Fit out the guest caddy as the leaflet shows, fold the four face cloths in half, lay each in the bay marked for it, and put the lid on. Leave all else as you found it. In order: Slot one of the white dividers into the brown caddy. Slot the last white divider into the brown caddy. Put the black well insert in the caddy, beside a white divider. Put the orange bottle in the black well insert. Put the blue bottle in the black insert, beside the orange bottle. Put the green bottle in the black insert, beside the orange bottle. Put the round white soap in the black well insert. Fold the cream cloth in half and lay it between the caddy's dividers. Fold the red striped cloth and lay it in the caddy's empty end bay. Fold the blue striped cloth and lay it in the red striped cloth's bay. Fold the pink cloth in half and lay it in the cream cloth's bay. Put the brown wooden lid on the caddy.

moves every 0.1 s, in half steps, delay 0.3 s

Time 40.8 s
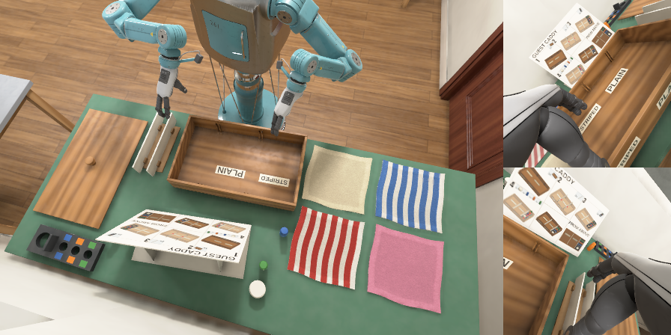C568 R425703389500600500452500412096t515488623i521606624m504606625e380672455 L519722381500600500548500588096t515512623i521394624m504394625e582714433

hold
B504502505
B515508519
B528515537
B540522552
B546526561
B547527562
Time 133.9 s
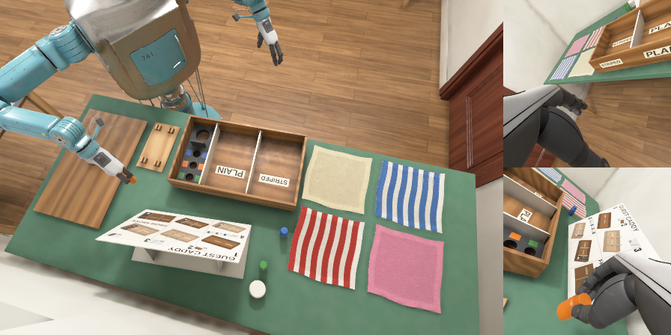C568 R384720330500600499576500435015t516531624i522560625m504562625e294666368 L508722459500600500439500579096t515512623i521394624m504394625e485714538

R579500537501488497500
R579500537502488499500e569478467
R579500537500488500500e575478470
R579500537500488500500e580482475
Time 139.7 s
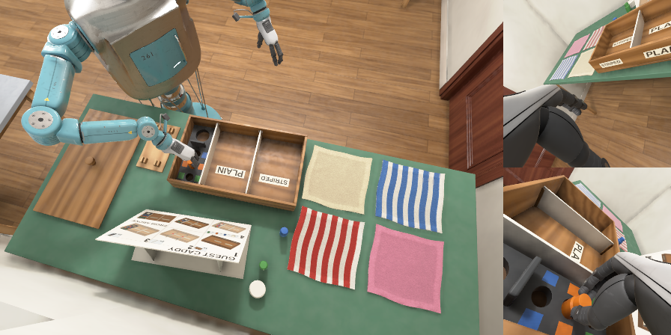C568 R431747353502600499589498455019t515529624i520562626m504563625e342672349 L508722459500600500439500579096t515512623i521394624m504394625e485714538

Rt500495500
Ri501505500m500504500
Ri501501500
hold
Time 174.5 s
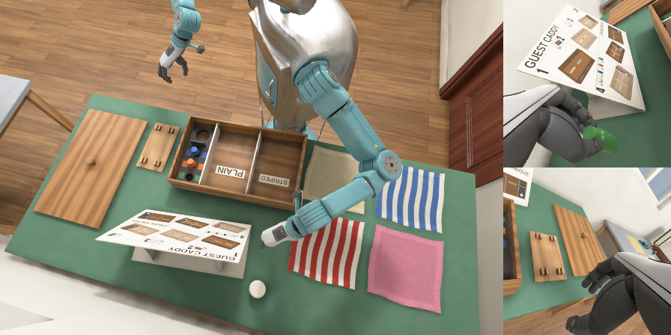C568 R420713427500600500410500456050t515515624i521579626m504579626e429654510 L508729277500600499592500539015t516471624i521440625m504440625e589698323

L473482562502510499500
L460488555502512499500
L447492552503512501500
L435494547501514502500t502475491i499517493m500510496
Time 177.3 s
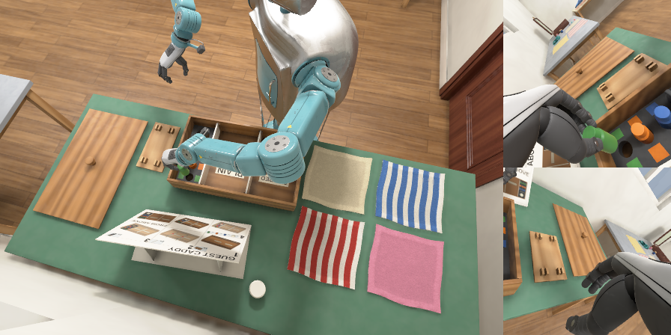C568 R420713427500600500410500456050t515515624i521579626m504579626e429654510 L427728339500600500599500486015t516470624i521440625m504440626e511648310

L500526500
L502524499
L500520500
L500516500
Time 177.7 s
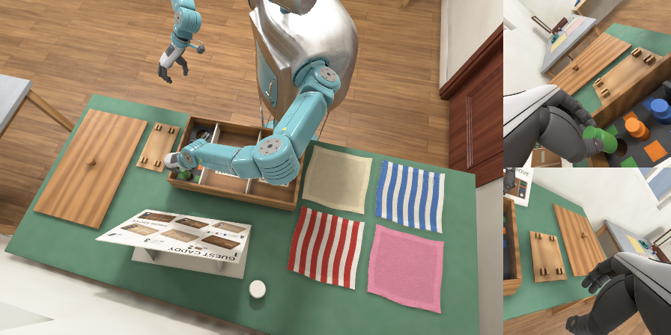C568 R420713427500600500410500456050t515515624i521579626m504579626e429654510 L427735339500600500599500486016t516471624i520440625m504441625e508651310

L500508500
hold
hold
hold
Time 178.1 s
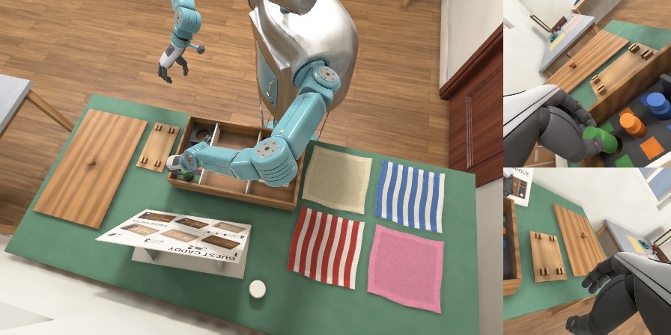C568 R420713427500600500410500456050t515515624i521579626m504579626e429654510 L427740339500600500599500486016t516471624i520440625m504441625e507654310

L501502502
L499504503
L499506503
L499506503501500497500
L501506502
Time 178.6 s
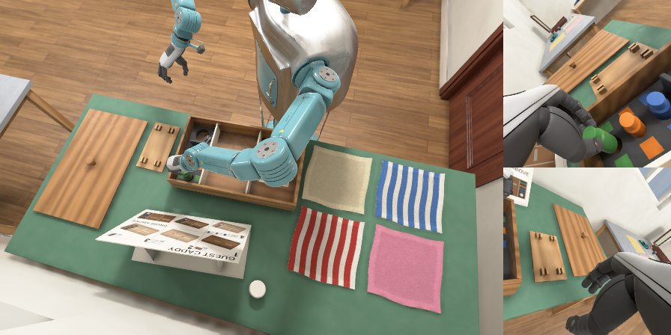C568 R420713427500600500410500456050t515515624i521579626m504579626e429654510 L427740339500600500599500486016t516471624i520440625m504441625e507654310

L500508500
L500510500
L500508500
L500508500t501479493i500513495m500507497
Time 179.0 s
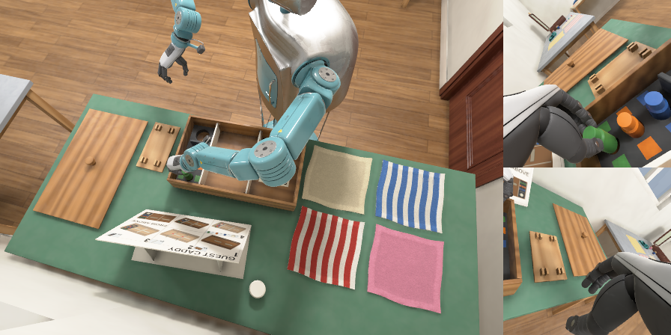C568 R420713427500600500410500456050t515515624i521579626m504579626e429654510 L427741340501600500599499486016t516471624i520440625m504441625e506654310

L500508500
L500510500
L500510500
L500510500
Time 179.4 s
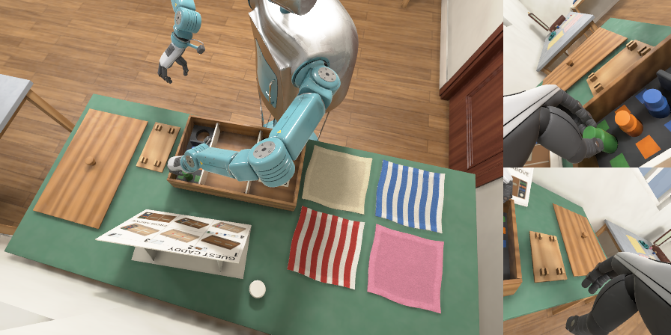C568 R420713427500600500410500456050t515515624i521579626m504579626e429654510 L427743340501600500599499486016t516471624i521440625m504441625e506656310

L500508500
L500508500
L500508500
L500510500
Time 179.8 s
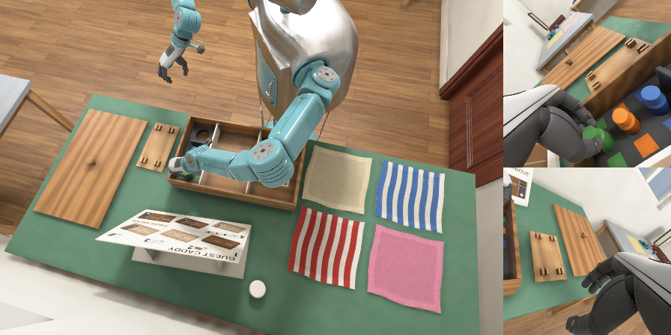C568 R420713427500600500410500456050t515515624i521579626m504579626e429654510 L427745340502600500599499486015t515471624i522441625m504440625e505657311

L501510502e495500503
L501510502e493500504
L500508500e495500503
Lt502478493i499513495m501508497e497500502
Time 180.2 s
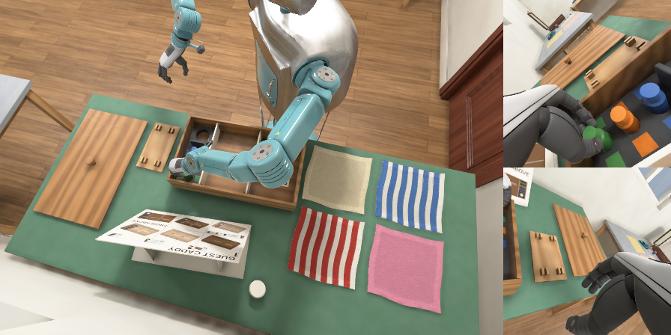C568 R420713427500600500410500456050t515515624i521579626m504579626e429654510 L427747340501600500599499486015t515471624i522441625m504440625e505658311

L500500500t502474490i498516493m501509496
Li498516494
hold
hold
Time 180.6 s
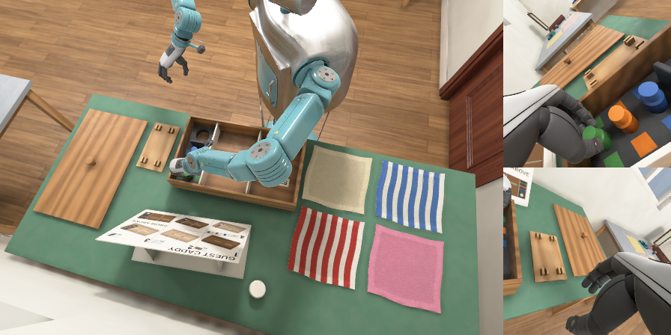C568 R420713427500600500410500456050t515515624i521579626m504579626e429654510 L427748340501600500599499486015t515471624i522441625m504441625e504658311

hold
hold
Lt501486496i500510497m500506498
Lt500499500i500501500m500501500
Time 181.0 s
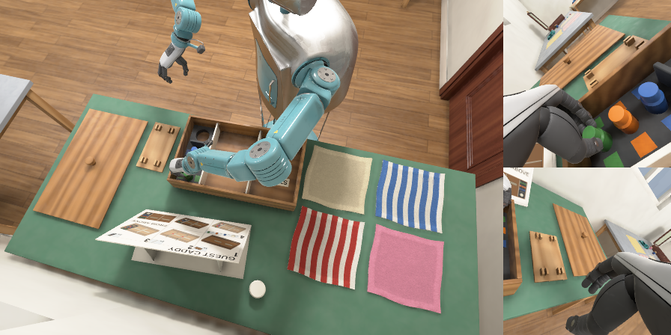C568 R420713427500600500410500456050t515515624i521579626m504579626e429654510 L427748340501600500599499486015t515470624i521440625m504440625e504657311

Lt500501500i500499500m500499500
Lt500501500i499498500m500498500
Lt500501500i500498500m500497500
Lt500502500i500497500m500497500
Lt500507500i500491500m500491500
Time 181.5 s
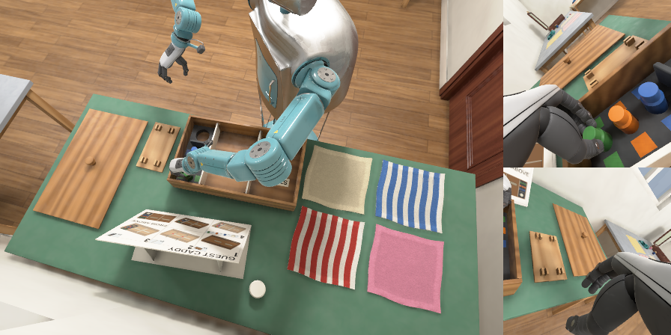C568 R420713427500600500410500456050t515515624i521579626m504579626e429654510 L427748340501600500599499486019t515473624i521438626m504439626e504657311

Lt500506500
Lt500504500i500495500
Lt500499500m500498499
hold
hold
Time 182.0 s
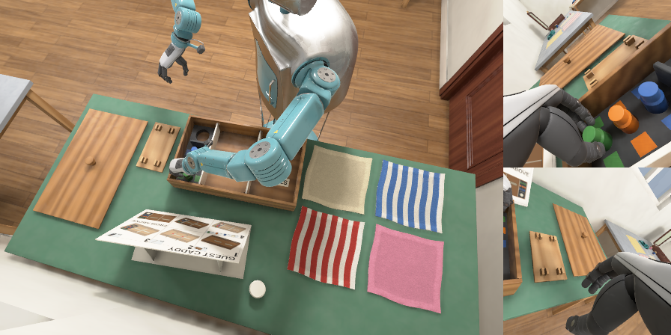C568 R420713427500600500410500456050t515515624i521579626m504579626e429654510 L427748340502600500599499486031t515478624i521431626m504431626e504657311

L500492500
L500484500
L500478500
L502474499
L501470497
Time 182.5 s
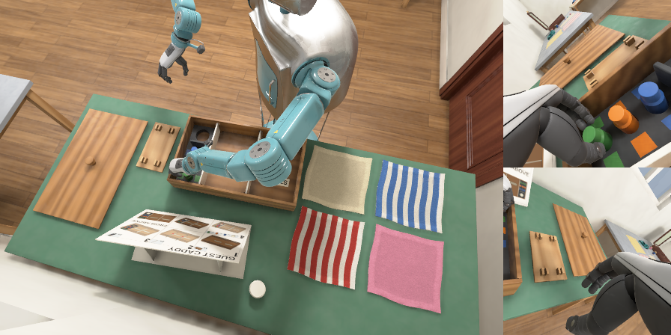C568 R420713427500600500410500456050t515515624i521579626m504579626e429654510 L427747340501600500599499486032t515477624i521430626m504429625e504657311

L499466498t500501500i500499499
L500460500e514482496
L504456500i500499500m500499500e519478496
L513456495
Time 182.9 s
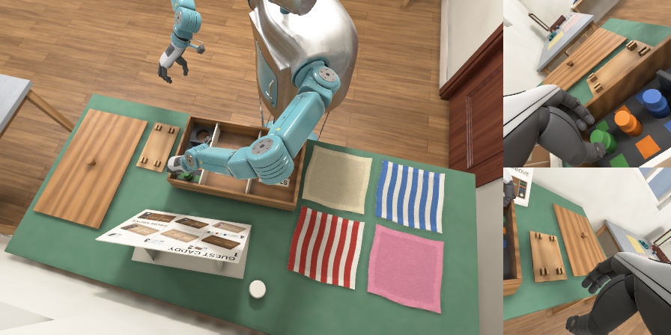C568 R420713427500600500410500456050t515515624i521579626m504579626e429654510 L427742340501600500599499486032t515477624i521430626m504429625e505653311

L524460489500496500500t500503500i500497500m500497500
L542470480500488500500
L561482474500480500500
L575492466500476500500t500503500i500497500m501497500
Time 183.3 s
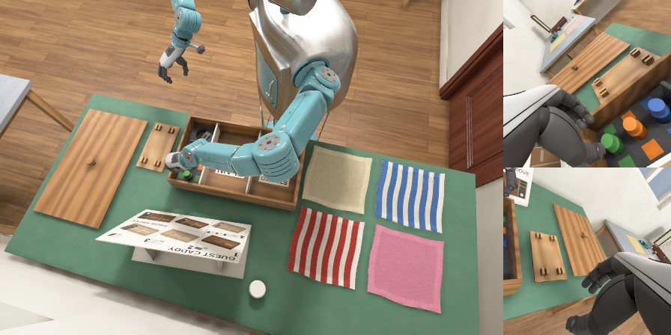C568 R420713427500600500410500456050t515515624i521579626m504579626e429654510 L428734340501600500599499486034t515478624i521429625m504429625e509648311

L585496463500474500500t500503500
L588496461500474500500t500505500i500496500m500495500
L590494460500474500500t500503500m500498500
L589496458500474500500t500505500i500495500m500495500
